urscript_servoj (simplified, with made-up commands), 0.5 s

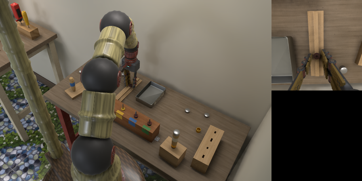R joints -41 44 28 67 0 41 26, 549 455 835, -1 0 -100, -26 97 0, 32. Torso joints 277. Camera -124 -368 1871, 46 53 -72, 76 -65 1
servoj([-0.7176, 0.7665, 0.4811, 1.1737, 0.0075, 0.7165, 0.4487])
rq_move(193)
set_torso([0.277])

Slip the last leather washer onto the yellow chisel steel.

servoj([-0.7171, 0.7679, 0.4823, 1.1741, 0.0073, 0.7155, 0.4483])
rq_move(255)
